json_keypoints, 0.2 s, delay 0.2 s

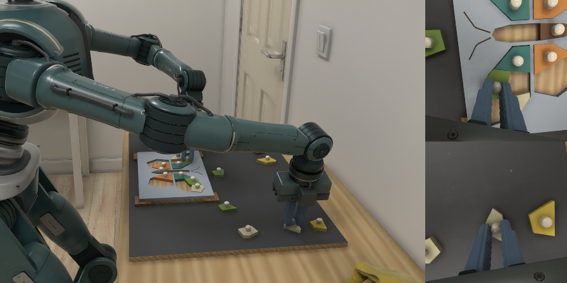R 606 -256 34, -2 22 -98, 100 3 -1, 13. L 404 85 45, -6 -20 -98, -96 27 0, 11. Base. Camera 281 -1110 571, 15 92 -37, 99 -14 4
{"right": {"points": [607.7, -281.9, 151.6, 589.1, -256.6, 34.6, 622.6, -255.6, 34.3]}, "left": {"points": [411.1, 108.0, 162.0, 389.2, 88.6, 44.6, 418.7, 80.4, 44.5]}, "base": [0.0, 0.0, 0.000]}

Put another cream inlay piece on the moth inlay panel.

{"right": {"points": [607.6, -282.1, 151.6, 595.8, -256.6, 34.5, 615.8, -256.0, 34.3]}, "left": {"points": [411.2, 108.3, 161.3, 381.8, 90.5, 44.1, 425.7, 78.3, 43.8]}, "base": [0.2, -0.1, 0.000]}
